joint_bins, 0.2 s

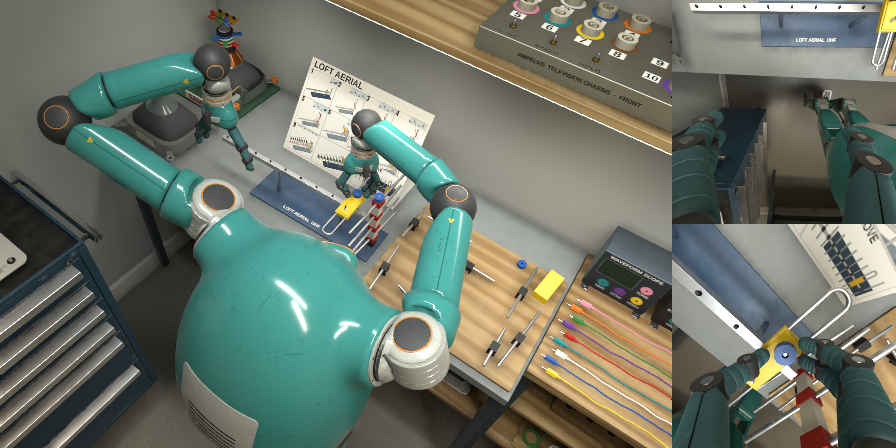R joints 108 9 -76 63 94 -88 114, 451 150 150, 0 0 -100, 79 -61 0, 31, tips 0 -25 145, 12 23 147, -12 23 147. L joints 93 130 -51 135 -50 100 -55, 215 377 334, 0 0 -100, 0 -100 0, 126, tips 0 75 145, 12 -74 147, -12 -74 147. Torso joints 465. Base. Camera -361 -315 1186, 52 34 -78, 60 -80 6

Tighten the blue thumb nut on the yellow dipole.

126 128 130 128 126 126 43 62 128 128 128 128 128 128 128 128 128 128 128 128 128 128 128 128 255 128 128 128 128 128 128 128 128 128 128 128 128 128
